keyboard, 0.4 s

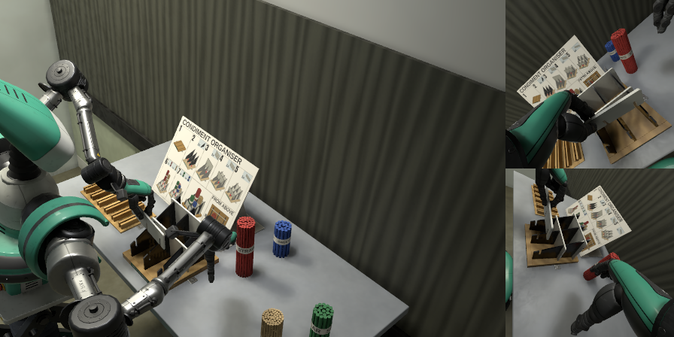R -63 988 1009, 0 100 1, 7 -1 100, 96, tips 15 -12 123, 21 106 124, 4 106 125, -13 107 122, -28 104 102. L -282 1002 1206, 3 100 2, -79 4 -61, 0, tips 15 -40 125, 23 -55 126, 6 -55 125, -9 -40 59, -20 -38 54. Base. Camera 1194, 2 56 82, 100 -4 0

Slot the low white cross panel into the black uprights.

L> a2 f40 s13 q3
